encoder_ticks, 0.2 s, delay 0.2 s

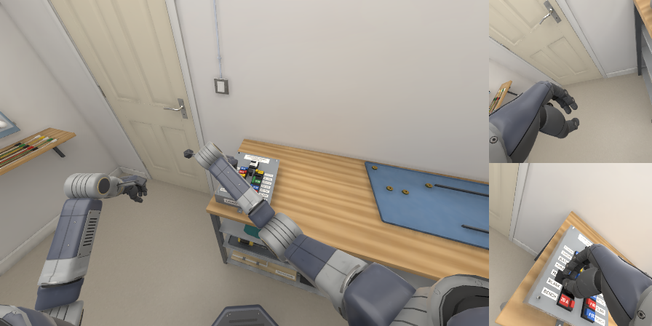R joints -27 55 -18 55 -17 -89 58, 610 57 143, 0 0 -100, 94 -35 0, 4, tips 15 37 124, 24 56 125, 6 56 125, -10 43 56, -22 42 51. L joints 67 41 -55 98 32 -81 9, 514 382 139, 0 0 -100, -99 -17 0, 15, tips 15 -32 124, 24 -62 126, 6 -62 126, -10 -40 66, -22 -39 60. Torso joints 655. Base. Head -3 43. Camera 117 -3 672, 73 -4 -68, -5 -100 0
1743,2673,1843,2679,1853,1032,2703,4,15,37,124,24,56,125,6,56,125,-10,43,56,-22,42,51,2810,2518,1418,3157,2408,1122,2150,15,15,-32,124,24,-62,126,6,-62,126,-10,-40,66,-22,-39,60,655,0,0,2048,2014,2536

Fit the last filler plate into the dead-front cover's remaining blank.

1748,2665,1836,2682,1845,1021,2692,0,16,48,121,23,50,123,6,50,122,-10,43,56,-22,42,51,2811,2517,1417,3158,2407,1122,2150,15,15,-32,124,24,-62,126,6,-62,126,-10,-41,66,-21,-39,60,655,0,0,2048,2015,2536
